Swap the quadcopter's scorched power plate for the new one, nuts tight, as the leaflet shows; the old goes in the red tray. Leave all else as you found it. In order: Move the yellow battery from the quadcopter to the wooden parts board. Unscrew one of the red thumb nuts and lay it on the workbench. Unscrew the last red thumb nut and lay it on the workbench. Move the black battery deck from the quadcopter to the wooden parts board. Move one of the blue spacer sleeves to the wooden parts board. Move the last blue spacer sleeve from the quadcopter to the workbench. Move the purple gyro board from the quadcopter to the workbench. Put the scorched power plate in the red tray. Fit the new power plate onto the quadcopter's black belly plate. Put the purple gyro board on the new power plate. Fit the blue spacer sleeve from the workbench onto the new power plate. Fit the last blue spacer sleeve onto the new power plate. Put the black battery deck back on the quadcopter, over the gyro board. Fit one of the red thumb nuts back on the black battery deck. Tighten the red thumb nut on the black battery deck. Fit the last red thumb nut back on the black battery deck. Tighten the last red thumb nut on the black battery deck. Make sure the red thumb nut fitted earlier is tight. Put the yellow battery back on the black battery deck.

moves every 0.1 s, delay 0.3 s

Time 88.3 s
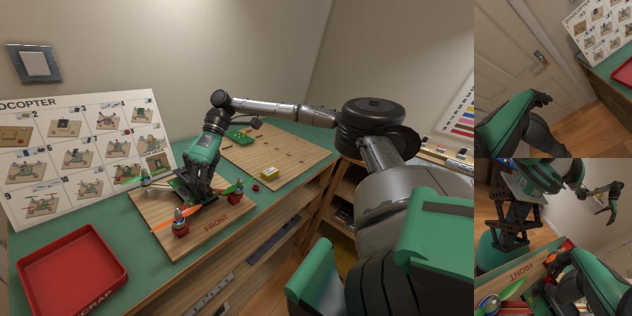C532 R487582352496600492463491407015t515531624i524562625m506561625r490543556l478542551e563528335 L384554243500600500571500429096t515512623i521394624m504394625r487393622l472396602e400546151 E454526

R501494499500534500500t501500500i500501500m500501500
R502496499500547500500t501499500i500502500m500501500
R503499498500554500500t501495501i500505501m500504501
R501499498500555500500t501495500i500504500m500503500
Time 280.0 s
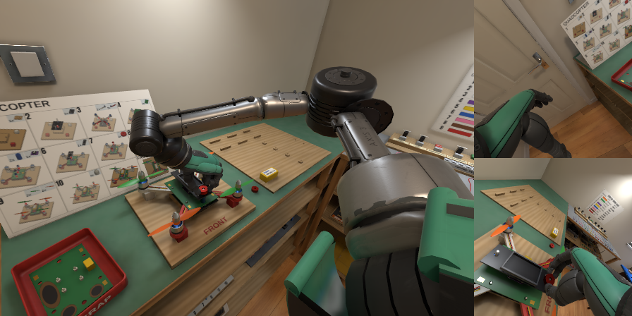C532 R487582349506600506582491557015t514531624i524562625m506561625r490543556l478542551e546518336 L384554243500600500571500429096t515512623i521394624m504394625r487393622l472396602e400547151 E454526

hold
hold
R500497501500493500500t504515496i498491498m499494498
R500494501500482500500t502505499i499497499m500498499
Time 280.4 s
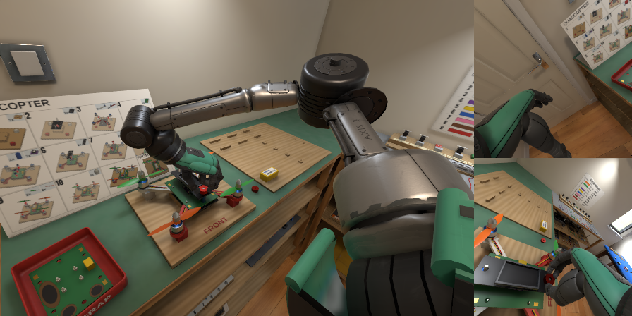C532 R487581349508600505591491541015t514531623i524562625m506561625r490543556l478542551e540514335 L384553243500600500571500429096t515512623i521394624m504394625r487393622l472396602e400547151 E454526

R500494501500466499500t500499500i500501500m500501500
R500496500500453500500m501502500e533497496
R502498499499446500500t499498500i501503500m500502500e548503494
R502500499499444500500t499497500i500503500m500503500e559520493
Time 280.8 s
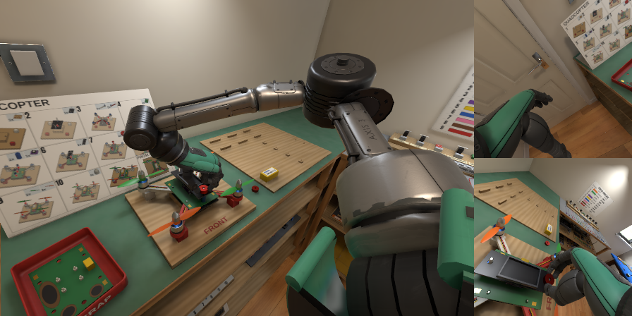C532 R487580349507600506582491557017t515530624i524562625m506561625r490543556l478542551e543513335 L384553243500600500570500429096t515512623i521394624m504394625r487393622l472396602e400547151 E454526

R502501499500444500500t499496500i500504500m500504500e567546491
R502501500500445500500t500497500i500504500m500505500r500499502l500499501 Le500500500
R504500501501446500500t500497500i500503500r500500504l501498505
R503500500500445501500m500503500r500499504l500499504
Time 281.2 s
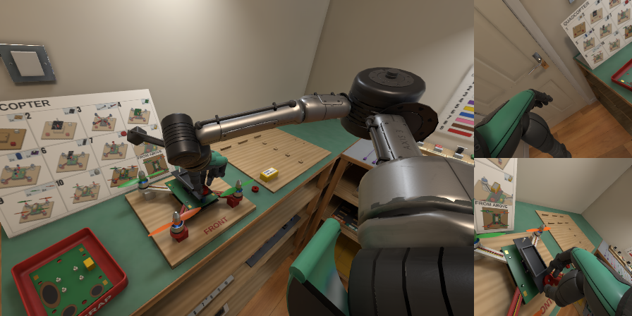C532 R487580349502600508518492598021t514528624i524565625m506564625r490543556l478542551e561516333 L384554243500600500570500429096t515512623i521394624m504394625r487393622l472396602e400547151 E454526

R502499501500447501500t501499501r501497504l500499503
R502500501500450501500r500497504l500500502
R501501502499452501500r500499505
R501500502499452501500l501500502
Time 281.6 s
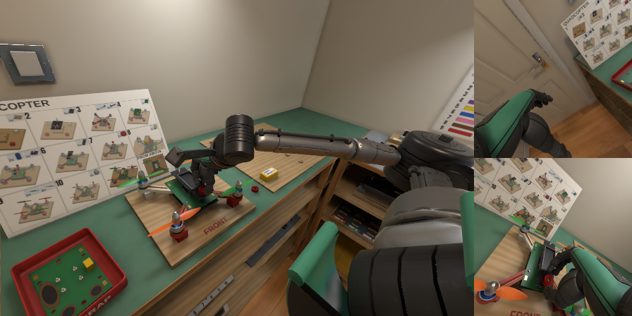C532 R487580349496600507442492581029t514525624i524569625m506569625r490542560l478540555e587537323 L384553243500600500571500429096t515512623i521394624m504394625r487393622l472396602e400547151 E454526

R501500502499452501500r500500502
R500500502499452501500r500500501l500500502
R500500501498451501500l500500502
R499500501498448500500
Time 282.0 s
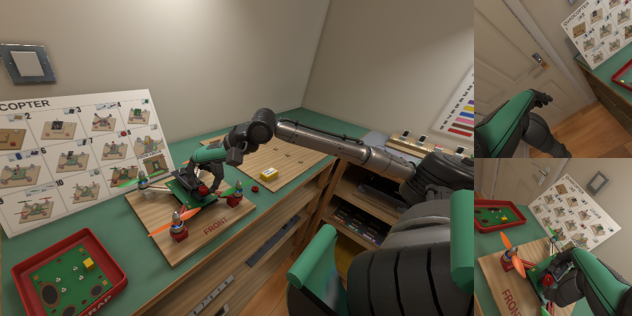C532 R487580349493600504403492524029t515525625i524569625m506569625r490540565l478540557e594543316 L384553243500600500571500429096t515512623i521394624m504394625r487393622l472396602e400547151 E454526

R499500501498446500500
R498499500498444500500l501499501
R498500500498447500500e447478524
R498503499498460500500
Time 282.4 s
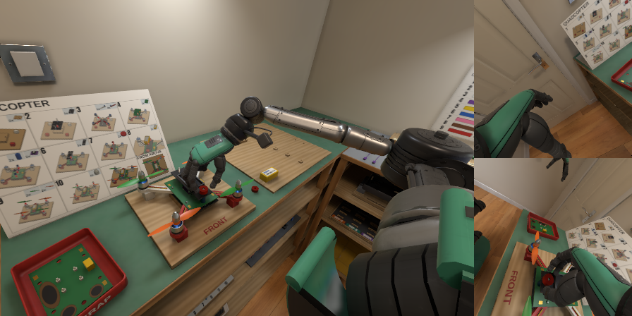C532 R487580350493600498412493453029t515525625i524569625m506569625r490540566l478540559e586536324 L384553243500600500571500429096t515512623i521394624m504394625r487393622l472396602e400547151 E454526

R499505499499475500500
R500503499499488499500
hold
hold
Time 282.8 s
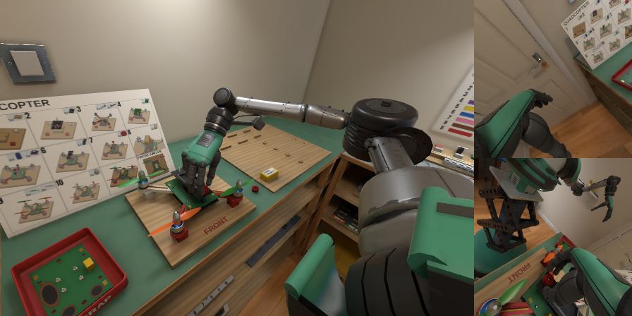C532 R487581349496600493459492409029t515525625i524569625m506569625r490540566l479539560e567528334 L384553243500600500571500429096t515512623i521394624m504394625r487393622l472396602e400547151 E454526

hold
Rt500504500i499498501m500498501
R500500500t500506500i499492501m500492501
Ri500495500m500496500
Ri500493500m500494500
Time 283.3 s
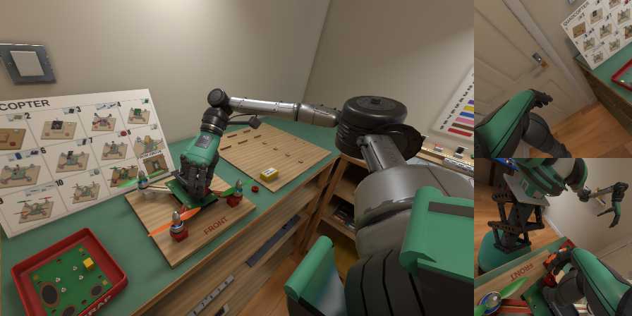C532 R487582349497600492465492407029t515525625i524569625m506569625r490540566l479539560e563527335 L384553243500600500571500429096t515512623i521394624m504394625r487393622l472396602e400547151 E454526

Rt500506499i500496499m500498499l500500499
Rt501514496i499493498m500494498r500501498l500500498
Rt502521493i498490496m499492496r500500497l501500497
Rt503522492i498489496m499492496r500500497
R500500500500502500500t503522492i498487496m499490496r500500497l501501497
R500500499500507500500r500500497
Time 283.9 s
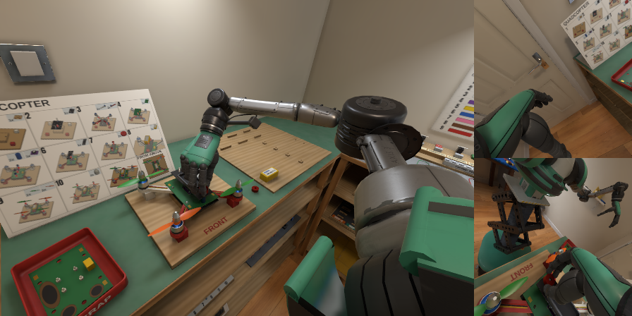C532 R487582349497600492465492407018t515529625i524562626m506562625r490540566l479539559e563527335 L384553243500600500571500429096t515512623i521394624m504394625r487393622l472396602e400547151 E454526

R501499499501515500500r500500497l500500498
R501499500501525500500r500500497l500500498
R501500500500535500500
R502500499500544501500r500501497l500501498
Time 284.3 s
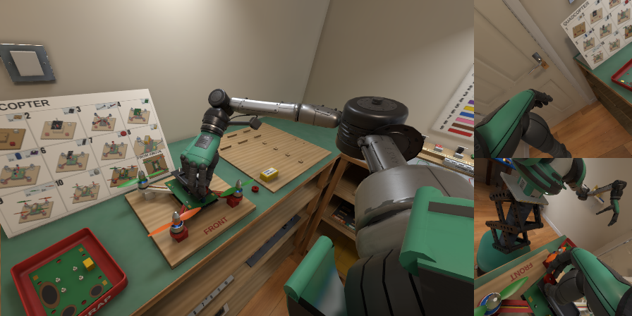C532 R487582349497600492461492408015t514531624i524562626m506561625r490540562l479540555e564528334 L384553243500600500571500429096t515512623i521394624m504394625r487393622l472396602e400547151 E454526

R502500499501550501500
R501500499501553500500
R501500499501553500500t504521493r500501499l500501499
R501500499501551501500
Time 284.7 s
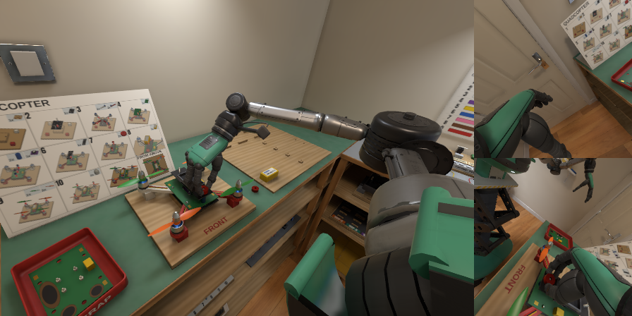C532 R487582349494600495423492437015t514531624i524562626m505561625r490540559l479540553e578533329 L384553243500600500570500429096t515512623i521394624m504394625r487393622l472396602e400547151 E454526

R501500499500548500500
R500500499500547500500i497487495r499501499l500501499
R500501499501547499500
R499500499501548499500
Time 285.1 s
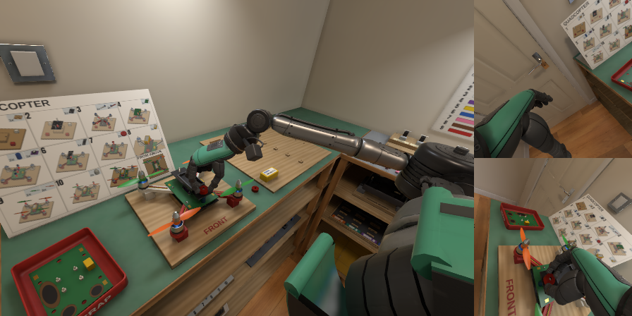C532 R487582349492600501401492507015t514531624i524562626m505561625r490541557l478541552e593541317 L384553243500600500571500429096t515512623i521394624m504394625r487393622l472396602e400547151 E454526

R499500500501550500500
R499500500501552500500
R499500500501553499500e449473536 Le500500500
R498500501501554498500
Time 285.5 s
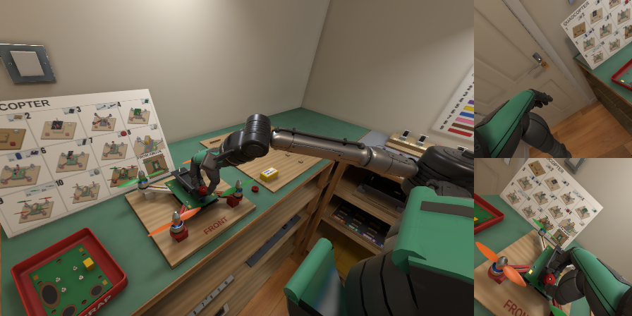C532 R487582349494600506428492569015t514531624i524562626m505561625r490542556l478542551e593540318 L384553243500600500571500429096t515512623i521394624m504394625r487393622l472396602e400547151 E454526

R498500501501554498500t505522493m500492497r500501499e433469528
R498500501500554498500
R498500501500554498500e439478512
R498501501500551498500e445472504
